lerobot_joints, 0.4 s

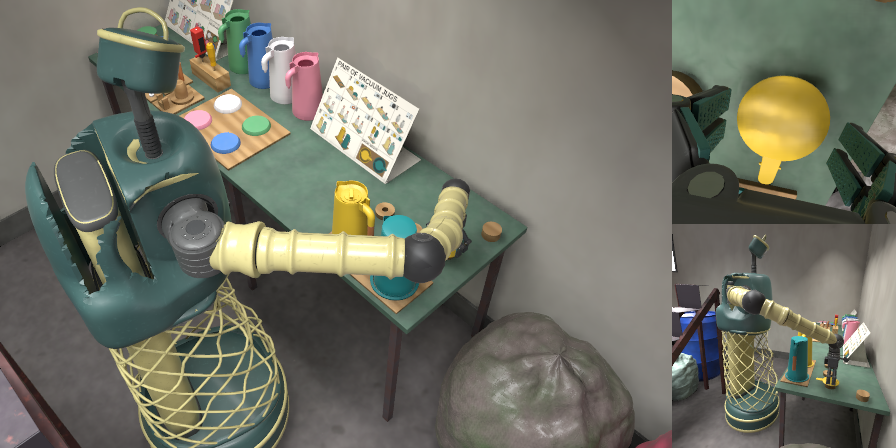R joints 92 37 63 84 -85 -64 32, 836 -217 52, 1 0 -100, 25 -97 0, 106. Torso joints 697. Base. Camera -87 -1253 1665, 30 59 -75, 89 -46 -1
{"j1.pos": 92.5, "j2.pos": 36.6, "j3.pos": 62.7, "j4.pos": 84.4, "j5.pos": -85.5, "j6.pos": -64.3, "j7.pos": 31.8, "grip.pos": 95, "t1.pos": 697.0, "forward.pos": 0.0, "left.pos": 0.0, "turn_left.pos": 0.0}

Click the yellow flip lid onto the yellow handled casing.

{"j1.pos": 91.7, "j2.pos": 36.1, "j3.pos": 62.1, "j4.pos": 83.7, "j5.pos": -85.8, "j6.pos": -63.2, "j7.pos": 31.8, "grip.pos": 95, "t1.pos": 696.5, "forward.pos": 0.0, "left.pos": 0.0, "turn_left.pos": 0.0}
